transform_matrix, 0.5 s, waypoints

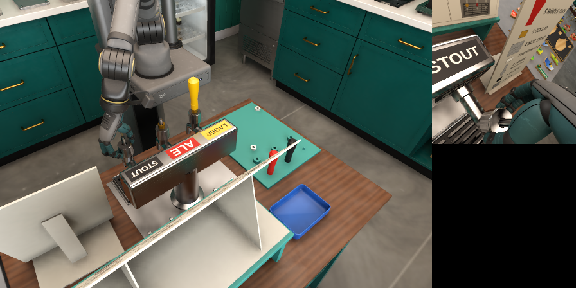R 418 -296 206, -6 31 -95, 15 -94 -31, 32, tips 13 16 104, 20 60 106, 5 60 105. Base. Camera 968 -458 747, -54 46 -71, 63 77 2
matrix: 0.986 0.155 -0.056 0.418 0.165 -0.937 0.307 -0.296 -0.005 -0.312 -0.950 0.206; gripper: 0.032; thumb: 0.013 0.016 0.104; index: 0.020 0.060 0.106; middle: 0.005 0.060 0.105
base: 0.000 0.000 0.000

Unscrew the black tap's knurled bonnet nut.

matrix: 0.154 0.941 -0.302 0.420 0.988 -0.148 0.043 -0.295 -0.004 -0.305 -0.952 0.206; gripper: 0.017; thumb: 0.013 0.033 0.101; index: 0.019 0.050 0.104; middle: 0.005 0.052 0.102
